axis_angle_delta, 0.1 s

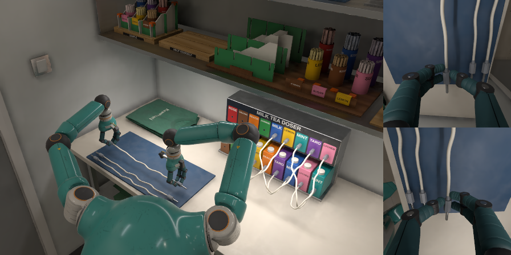R 431 -3 58, 3 -6 -100, 91 -41 5, 8, tips 0 -12 144, 12 12 145, -12 14 146. L 637 382 66, 7 -1 -100, -84 55 -7, 8, tips 0 13 143, 12 -12 145, -12 -14 145. Base. Camera -627 -289 1060, 82 17 -55, 20 -98 0

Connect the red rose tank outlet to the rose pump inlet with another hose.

right position: 1.5 -1.0 3.5; rotation: 0.02 -0.60 0.80 5.0; gripper: 0.0; thumb: 0.0 0.9 -0.4; index: 0.0 -0.7 -0.2; middle: 0.0 -1.0 -0.3
left position: 1.0 -2.0 4.0; rotation: -0.51 -0.25 -0.82 7.3; gripper: 0.0; thumb: 0.0 -1.1 -0.5; index: 0.0 0.8 -0.3; middle: 0.0 1.1 -0.4
base: 0.0 0.0 0.0
